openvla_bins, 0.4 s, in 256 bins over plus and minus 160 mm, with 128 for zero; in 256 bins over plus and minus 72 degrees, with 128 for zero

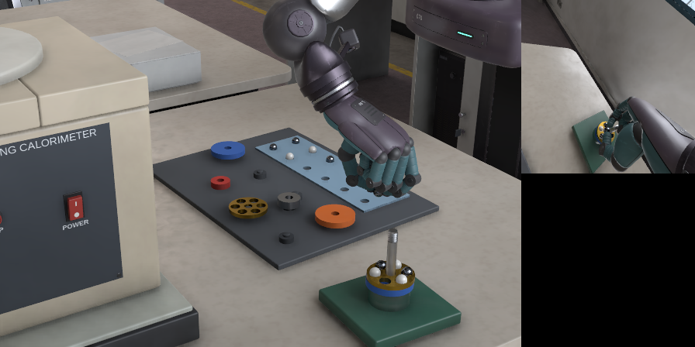R 148 30 1082, 1 90 44, 87 21 -45, 2, tips 18 34 106, 18 58 108, 6 45 63, -10 43 56, -22 42 51. Base. Camera 631, -1 -90 -43

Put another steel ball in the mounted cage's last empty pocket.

130 176 104 128 129 128 0 128 128 128 128 128 128 128 128 128 128 128 128 128 128 128 128 128 128
